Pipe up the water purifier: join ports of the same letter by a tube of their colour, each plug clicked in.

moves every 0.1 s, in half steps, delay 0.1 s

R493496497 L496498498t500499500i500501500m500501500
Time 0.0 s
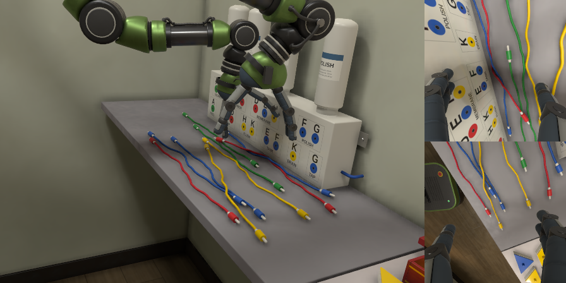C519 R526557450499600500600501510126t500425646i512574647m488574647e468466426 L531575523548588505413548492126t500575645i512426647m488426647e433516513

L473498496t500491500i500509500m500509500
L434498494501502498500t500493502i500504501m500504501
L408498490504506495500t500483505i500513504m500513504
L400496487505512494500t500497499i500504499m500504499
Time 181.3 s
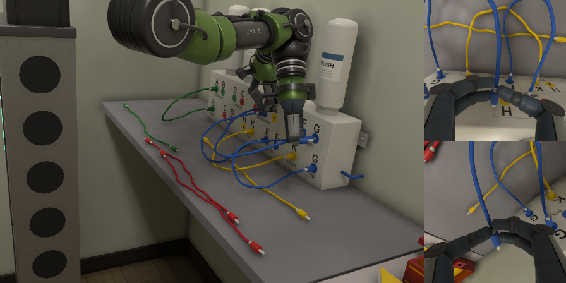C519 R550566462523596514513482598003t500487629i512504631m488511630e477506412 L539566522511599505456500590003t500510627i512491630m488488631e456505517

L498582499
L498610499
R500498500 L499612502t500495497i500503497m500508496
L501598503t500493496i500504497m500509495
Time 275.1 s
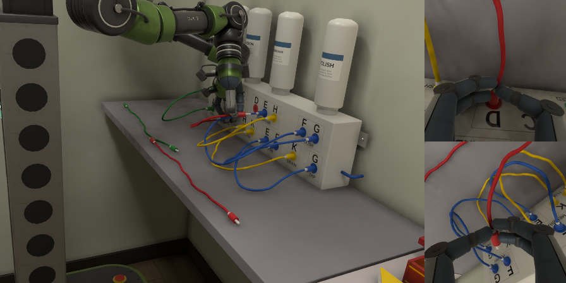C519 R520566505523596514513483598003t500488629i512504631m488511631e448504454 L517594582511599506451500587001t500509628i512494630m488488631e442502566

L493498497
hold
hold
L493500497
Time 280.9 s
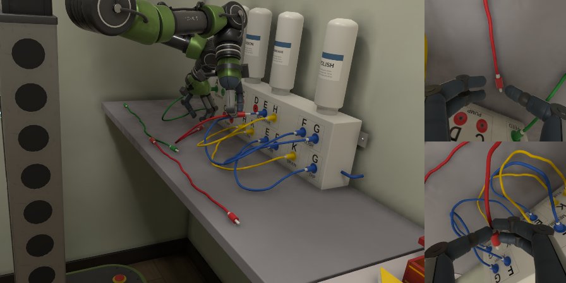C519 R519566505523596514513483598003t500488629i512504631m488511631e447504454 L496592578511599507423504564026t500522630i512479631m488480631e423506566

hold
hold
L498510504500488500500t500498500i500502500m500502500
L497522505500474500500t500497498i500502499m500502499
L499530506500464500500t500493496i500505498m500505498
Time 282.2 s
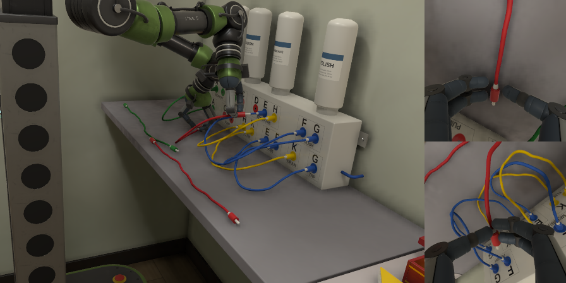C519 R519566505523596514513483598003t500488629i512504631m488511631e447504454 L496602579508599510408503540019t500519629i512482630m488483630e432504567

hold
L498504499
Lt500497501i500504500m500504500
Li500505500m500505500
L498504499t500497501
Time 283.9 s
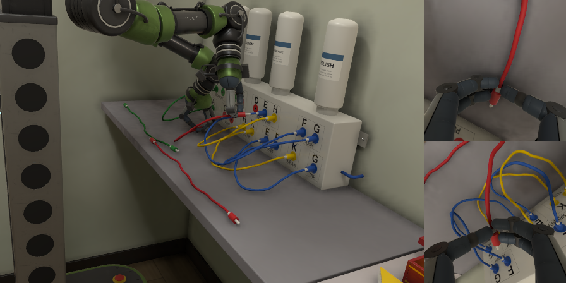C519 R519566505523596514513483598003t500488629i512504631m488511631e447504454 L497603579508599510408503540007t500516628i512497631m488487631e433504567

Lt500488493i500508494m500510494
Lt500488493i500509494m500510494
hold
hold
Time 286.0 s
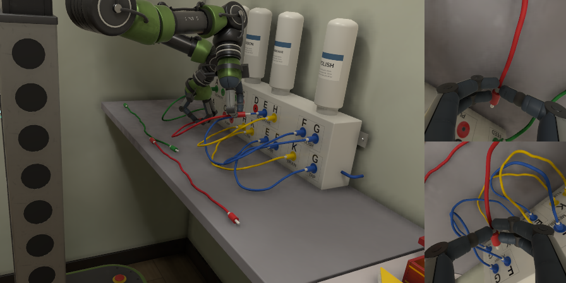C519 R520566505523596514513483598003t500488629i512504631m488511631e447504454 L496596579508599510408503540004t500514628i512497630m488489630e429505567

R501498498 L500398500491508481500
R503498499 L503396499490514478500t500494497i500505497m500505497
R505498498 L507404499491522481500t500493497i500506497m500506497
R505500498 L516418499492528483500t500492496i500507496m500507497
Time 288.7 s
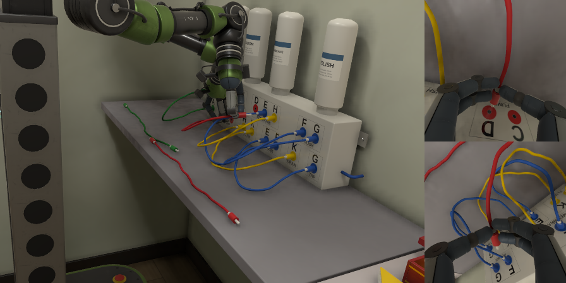C519 R520567504523596515513482598003t500488629i512504631m488511631e447504454 L511593578511599507440501580003t500514628i512497630m488489631e436504565

L512498508
L517498510
L518498508
L515500507
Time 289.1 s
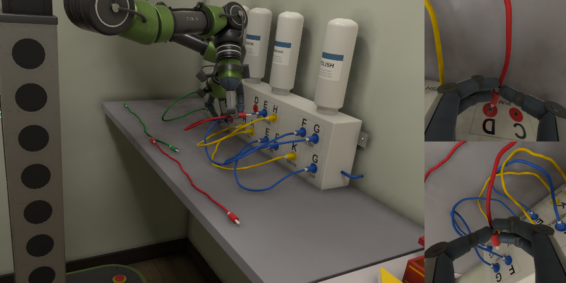C519 R520567504523596515513482598003t500488629i512504631m488511631e447504454 L513593579511599507441501580003t500514628i512497630m488489631e438503565

L513504506
R498498499 L510504507
L512502508
L510500507
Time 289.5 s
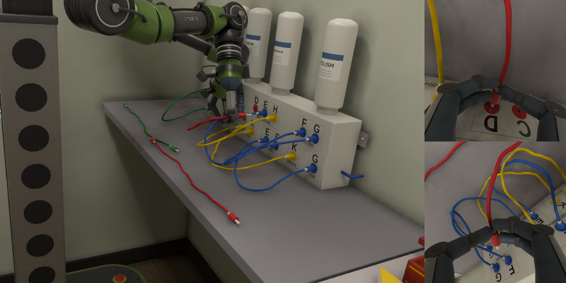C519 R520567504523596515513482598003t500488629i512504631m488511631e447504454 L515594580511599507441501580003t500514628i512497630m488489631e441502565

L511498505
L509496504t500494497
Lt500493496i500506496m500507496
Lt500491495i500507496
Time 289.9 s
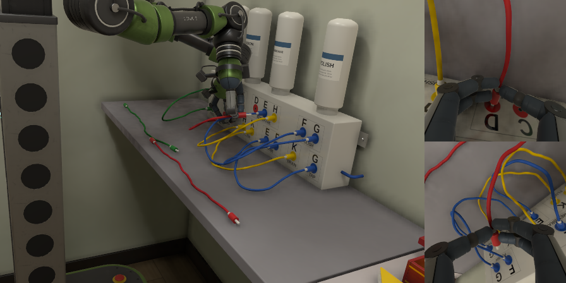C519 R520566504523596515513482598003t500488629i512504631m488511631e447504454 L516594581510599507441501580003t500514628i512497630m488489631e443501566

Lt500490494i500508495m500509495
Lt500489494i500509495
Lt500488493i500510494m500510494
L505498504
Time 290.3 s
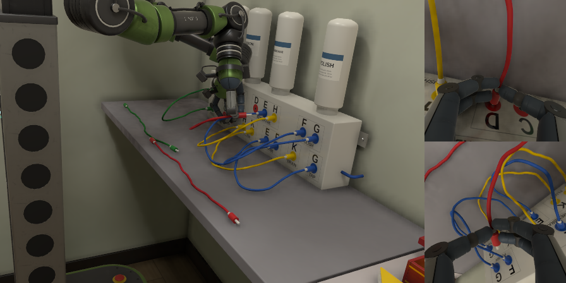C519 R520567504523596515513482598003t500488629i512504631m488511631e447504454 L517594581510599507441501581003t500513628i512498630m488489631e444501566

L508498506
L514498509m500511494
L520496509
L525494512
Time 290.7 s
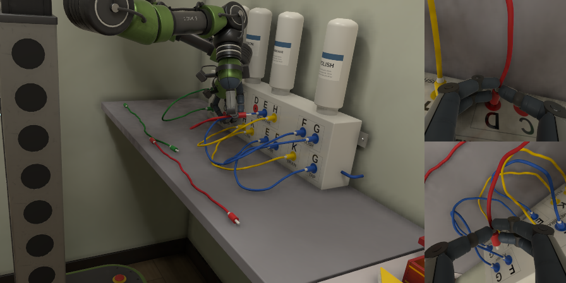C519 R520566504523596515513482598003t500488629i512504631m488511631e447504454 L517594581510599507441501581002t500513628i512498630m488489631e444501566

L529494513
L525494514500504500500
L523494513500512500500
L521494512500514500500
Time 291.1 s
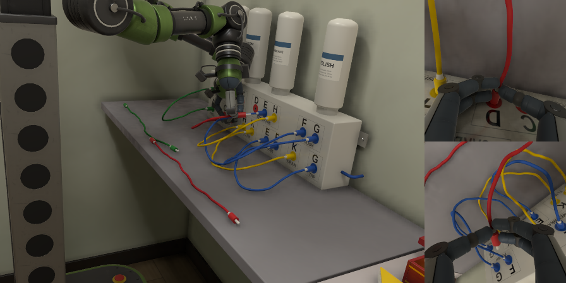C519 R520566504523596515513482598003t500488629i512504631m488511631e447504454 L518594582510599507442500581002t500513628i512498630m488489631e447500566

hold
L516496508499502497500
L507496503500492496500
L501496498500488496500
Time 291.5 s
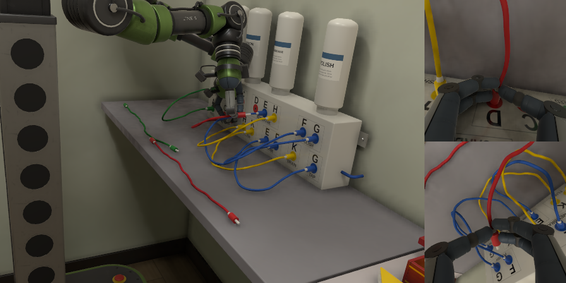C519 R520566504523596515513482598003t500488629i512504631m488511631e447504454 L518594582510599506445500583002t500513628i512498630m488490631e446500566

L496498498
L495498497
L495498497
hold
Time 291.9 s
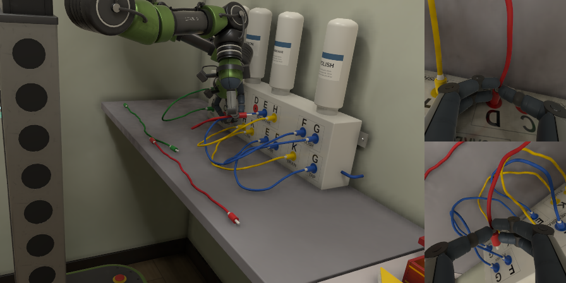C519 R520567504523596515513482598003t500488629i512504631m488511631e447504454 L518594582511599507441501581002t500513628i512498630m488490631e445501566

Lt500490494i500508494m500509494
Lt500491495i500507495m500508495
Lt500490495i500508495m500509495
Lt500490494m500509494
Lt500494496i500502497m500505496
L495494497t500502499i500490499m500496498
L493486497t500508501i500482500m500490499
R499500502 L487476494t500510502i500482500m500489500
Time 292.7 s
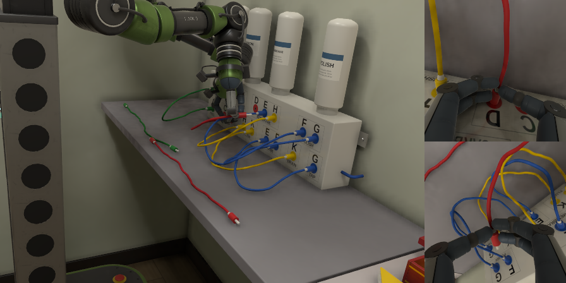C519 R520567504523596515513482598003t500488629i512504631m488511631e447504454 L518594582511599507441501581004t500513628i512495630m488489630e444501566

R499500511500496500500 L478470490498496499500i500488501
R501498522499494502500 L469466486495490497500t500504501m500496501
R502498538499488502500 L454468481491482496500t500501500i500499500
R504498553499484502500 L445470477490476493500
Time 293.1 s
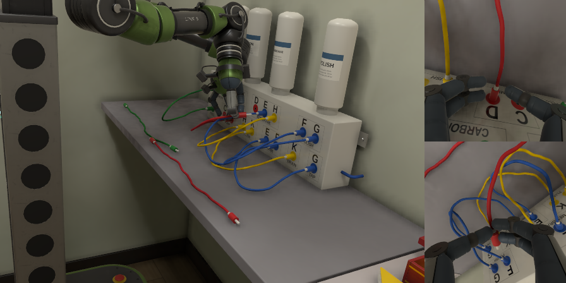C519 R520567505523596515512482598003t500488629i512504631m488511631e448504454 L516590581511599506440502580026t500522629i512479631m488479630e439503566

R508500568498480504500 L434476472487470490500
R513500581498478504500 L428480469485464489500
R519500588497476505500 L427484468486462487500
R523500592496474505500 L428486469484462486500
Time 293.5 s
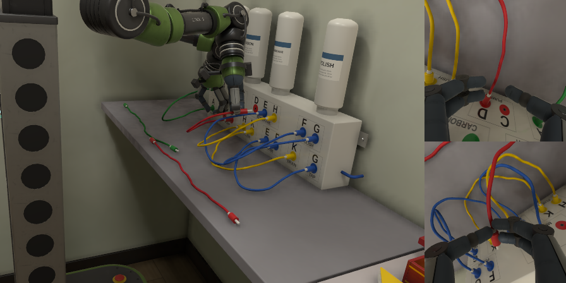C519 R522567516520597516502483599003t500488629i512504631m488511631e454506459 L506585576516599502428511568027t500522629i512479631m488478631e426506566

R527498594494474504500 L429488467484462486500
R526498596491474505500 L429488467487462485500
R519500592489476504500 L427486466488462483500
R508504587488476503500 L427486468488462483500
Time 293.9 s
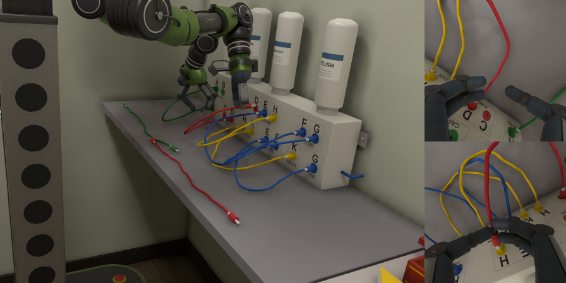C519 R526567531515598515487487598003t500488629i512504631m488511631e464507471 L494583570524597498416522550027t500522629i512479631m488478631e411507567

R497514578487476500500 L430486470490464484500
R491522566487478500500 L437488473491466485500
R488530550487482499500 L449492476492472488500
R488532536489488499500 L462494482495480491500
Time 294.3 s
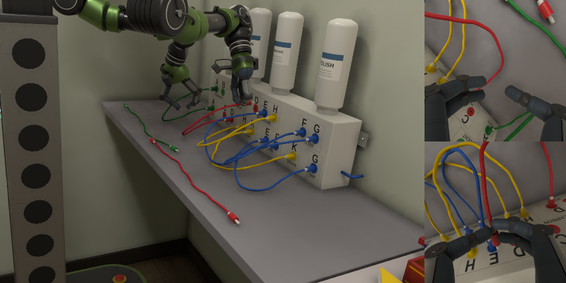C519 R526569545512599509474494596003t500488629i512504631m488511631e471505483 L483581565534594499410532530027t500522629i512479631m488478631e396505568

R491530520494492499500 L477496487496488494500
R497522512
R499514502 L495498496
hold
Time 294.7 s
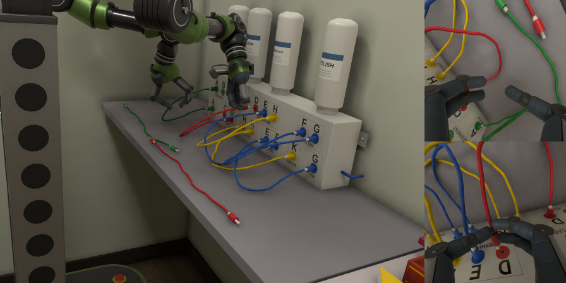C519 R525574550512599505469499595003t500488629i512504631m488511631e473504488 L478580563538593500409537520027t500522629i512479631m488478631e390504570

hold
hold
hold
hold
R505496503497492501500
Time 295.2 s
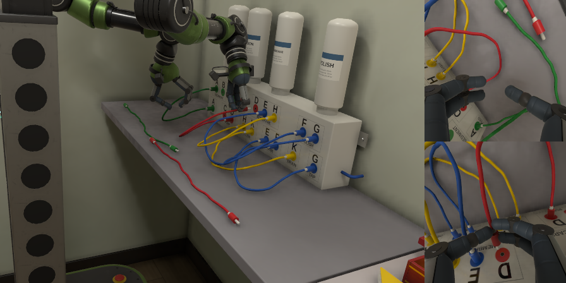C519 R525575550512599505468499595003t500488629i512504631m488511631e473504489 L478580563538593500409537520027t500522629i512479631m488478631e389504570

R510496507497486501500
R514496509497486501500
R515498507
R515500507
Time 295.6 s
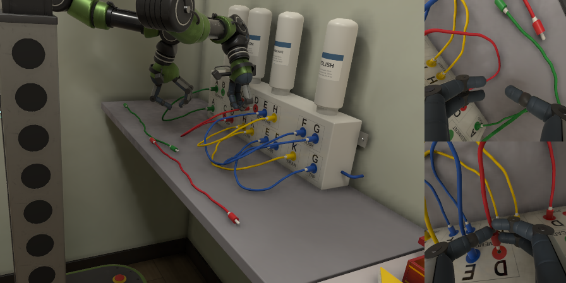C519 R527575551511599504463500593003t500488629i512504631m488511631e474504490 L478580563538593500409537520027t500522629i512479631m488478631e389504570

R513504506
R511504505
R511502505
R515500505
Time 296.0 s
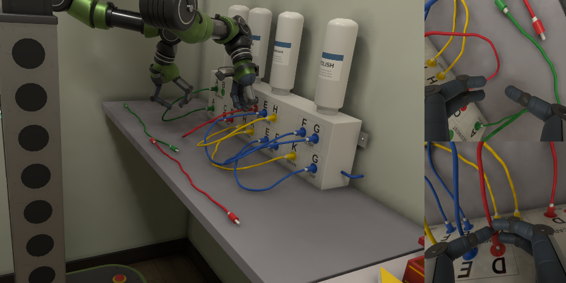C519 R529575552511599504462500592003t500488629i512504631m488511631e475503492 L478580563538593500409537520027t500522629i512479631m488478631e389504570

R518498508
R522496510
R526494514t500507496i500494496m500494497
R526494514t500508495i500493495m500493496
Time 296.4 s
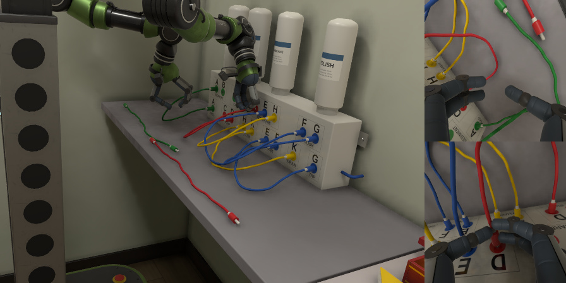C519 R531575553510599504462500592003t500488629i512504631m488511631e477502494 L478580563538593500409537520027t500522629i512479631m488478631e389504570

R528494515t500509495i500492495m500492496
Rt500510494i500491495m500491495
Rt500511493i500490494m500490494
Rt500512493
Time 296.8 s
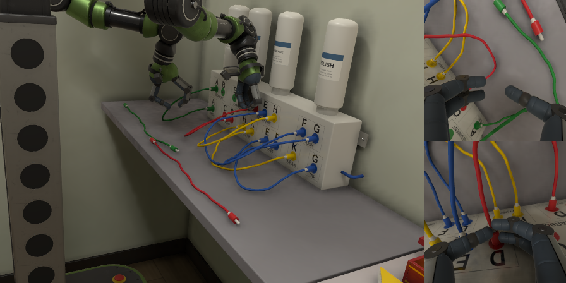C519 R533575554510599504462501592002t500488628i512503631m488511631e478501496 L478580562538592500409537520027t500522629i512479631m488478631e389504570

R518498508
R509498504
R500498500m500489494
R495500497
R491500496
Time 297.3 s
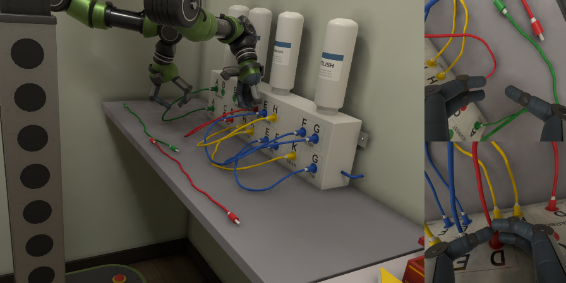C519 R533575554511599504462500592002t500489628i512503630m488511631e478502495 L478580562538592500409537520027t500522629i512479631m488478631e389504570

hold
hold
Rt500508496i500492496m500492496
Rt500506496i500493496m500494496
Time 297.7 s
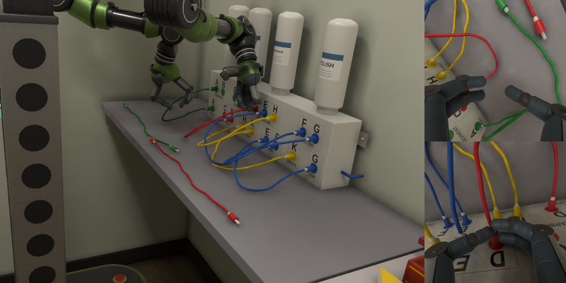C519 R532575554511599504462500592001t500489628i512503631m488511631e477502494 L479580563538593500409537520027t500522629i512479631m488478631e390504570

Rt500508496m500493496
Rt500509494i500491494m500492495
Rt500508495i500494495m500493496
Rt500501498i500503498m500500498
R495496497t500492501i500514500m500508500
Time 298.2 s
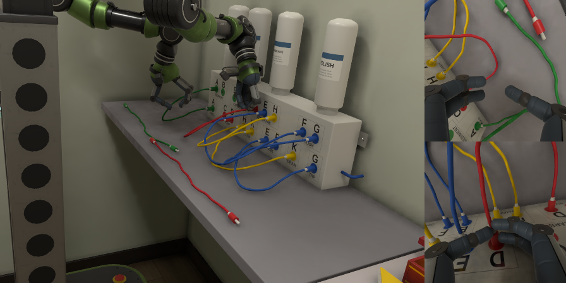C519 R532575554511599504462500592002t500489628i512503631m488511631e477502494 L478580563538593500409537520027t500522629i512479631m488478631e389504570

R495492497t500489502i500517500m500510500
R494484495t500489503i500515501m500510501
R492474490501502498500t500494501i500508500m500505500 L499500497
R488468479503506497500t500498500i500503500 L498500495502496501500
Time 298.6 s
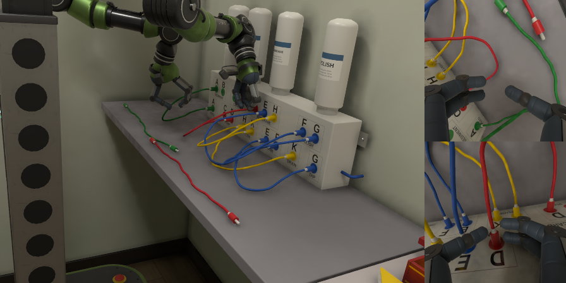C519 R531574554511599504462500592019t500481629i512516630m488518630e476502494 L478580563538593500409537520027t500522629i512479631m488478631e389504570

R486462463506512496500 L495502491501494503500
R487466443509522495500 L492504488502488505500
R493474424513530495500 L489506482502484505500
R497484411516538494500 L488506479503482508500
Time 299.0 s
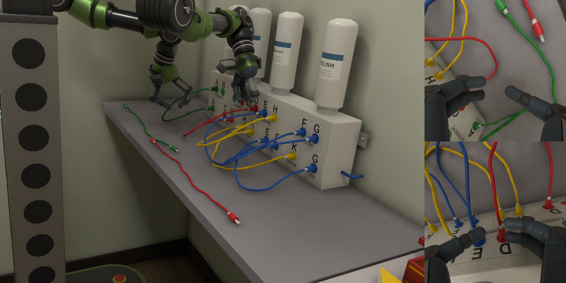C519 R530568548513599507467498595026t500478630i512521631m488521630e473504487 L478581562537593501408536517027t500522629i512479631m488478631e390504570

R503492402515542496500 L487506476503480508500
R500500396516544499500 L486506474502478510500
R494504389515544500500 L485508475502478510500
R483506384516544503500 L485508475501478512500
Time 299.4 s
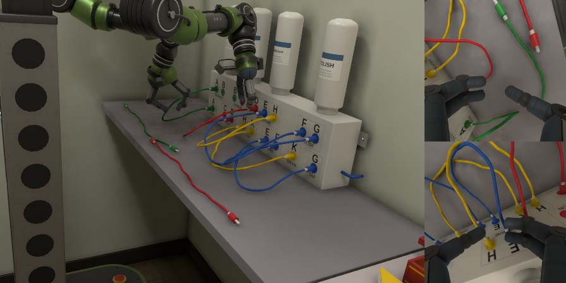C519 R530567533517598512489490599026t500478630i512521631m488521630e467506475 L476582558532595507405531507027t500522629i512479631m488478631e392505571

R474506380515542507500 L485508475501478512500
R466508378515542507500 L483508475499478511500
R465508376510544507500 L484508473500476509500
R467508377507544503500 L483510475499476511500
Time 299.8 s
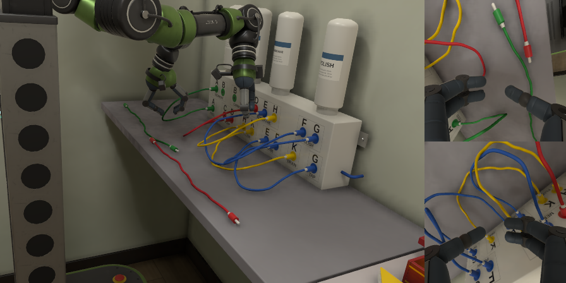C519 R527568514518597517514481597026t500478630i512521631m488521630e456506463 L473583554525596511403525495027t500522629i512479631m488478631e396505571

R471508376504546502500 L483510475499476511500
R477512379499546502500 L485510475499476511500
R480516381497548503500 L485512475499476511500
R483522384491546505500 L485512475499478511500
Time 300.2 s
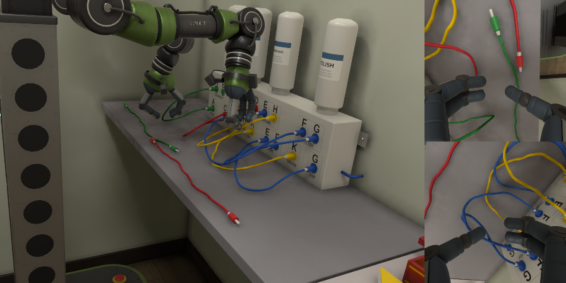C519 R523570493520597515539478589026t500478630i512521631m488521630e444504458 L471585550517597514404520482027t500522629i512479631m488478631e398506571

R483530389488546508500 L485512475498478510500
R484538391484544510500 L485512475498478510500
R486546392483544512500 L484514477498478510500
R486554392485544513500 L486514478498478510500
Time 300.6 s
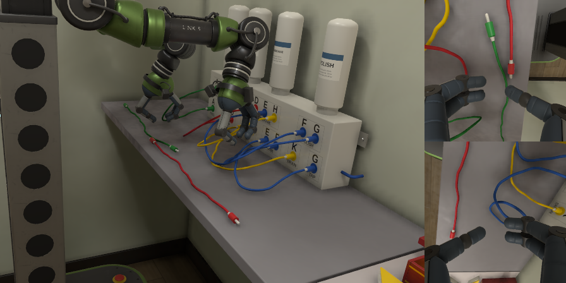C519 R521574474519598505562484577026t500478630i512521631m488521630e439504462 L468587546509598515406514469027t500522629i512479631m488478631e401506570

R487560390488544512500 L486514478496478509500
R486560392490542511500 L486514478496478509500
R487556399492540507500 L488512479496480509500
R488546417496534505500 L488510483497484507500
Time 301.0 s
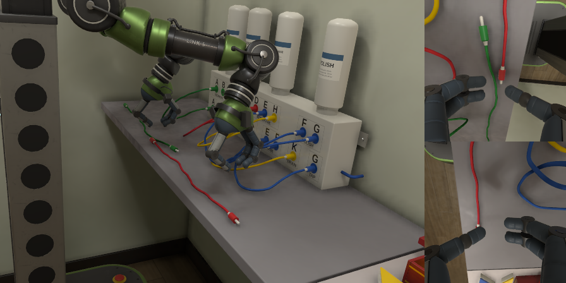C519 R519584456512599494580494559026t500478630i512521631m488521630e443505469 L466590542502599514410508457027t500522629i512479631m488478631e403506570

R491534439497524501500 L491508487497488505500
R493522462498516499500 L493504492498492504500
R496510480498508499500 L495502496
hold
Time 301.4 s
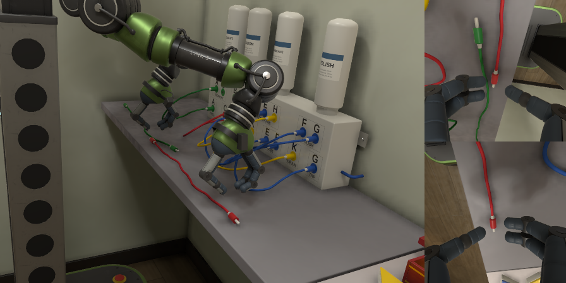C519 R517590444509599491589496546026t500478630i512521631m488521630e448506471 L464591540497599513414504450027t500522629i512479631m488478631e405506569

hold
hold
R499524497t500503500i500497500m500497500 L498522508498504499500t500496500i500504500m500504500
R501546494t500504498i500497499m500498499 L500544513498508499500t500498499i500502499m500502499
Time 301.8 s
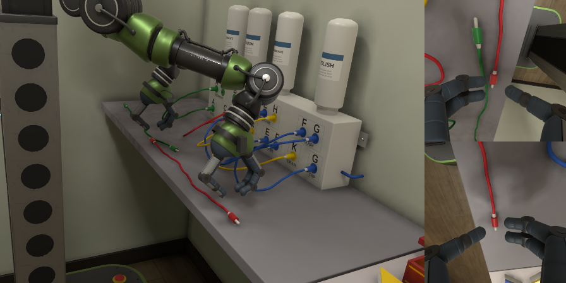C519 R517591443509599490590496544026t500478630i512521631m488521630e448506472 L464591539497599513414504449027t500522629i512479631m488479631e405506569

R501554494t500503500i500498500m500498500 L500552515498510499500t500494497i500505498m500505498
R502546496t500504498i500497499m500497499 L499546511t500499500i500501500m500501500
R501534498t500499501i500500501m500500501 L496534505500504500500t500495498i500504499m500504499
R498524499t500499501m500500501 L494524499t500500502i500501501m500501501
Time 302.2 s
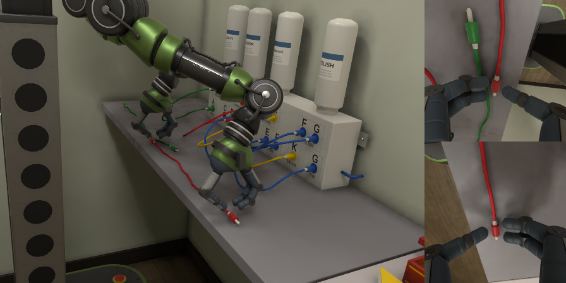C519 R518599442509599490589497544019t500482628i512518630m488518630e452506471 L464599542498599512412503453019t500518628i512483630m488482630e407507568

R498516499500500500500t500499501 L494516493t500497499i500503499m500503499
R497514501 L496514489t500502502i500499501m500499501
R497512501 L500512487t500501501i500499501m500500501
R497510501 L503512488i500499501
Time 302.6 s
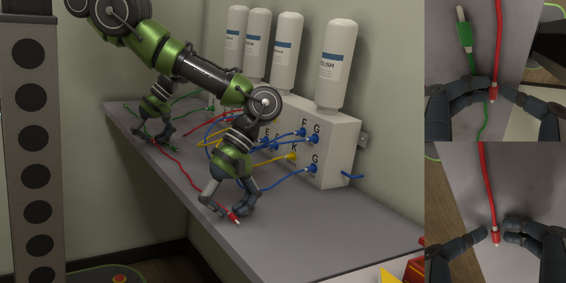C519 R518602442509599490590497544021t500481629i512518631m488518631e454506471 L464602541498599512411504454015t500516628i512485630m488484630e408507568

R500506500
hold
R500504500
Rt500503501i500495500m500495500 Lt500497502i500504501m500504500
